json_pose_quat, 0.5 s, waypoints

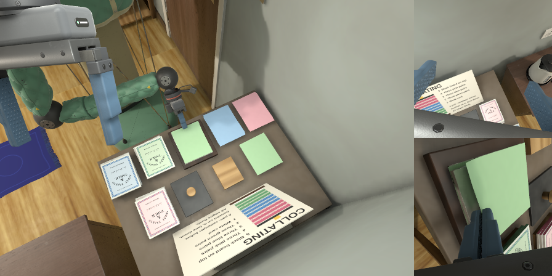R 539 40 854, 68 -18 -71, 69 -18 70, 1. L 760 -241 1591, 62 -38 -69, -67 -71 -21, 110. Base. Camera 946 -195 1859, -28 25 -93, 64 77 2
{"right": {"position": [0.539, 0.040, 0.854], "rotation": [0.301, 0.732, 0.565, 0.231], "gripper": 0.001}, "left": {"position": [0.760, -0.241, 1.591], "rotation": [0.049, 0.838, -0.377, 0.392], "gripper": 0.110}, "base": [0.000, 0.000, 0.000]}

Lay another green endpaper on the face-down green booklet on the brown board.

{"right": {"position": [0.539, 0.041, 0.853], "gripper": 0.014}}
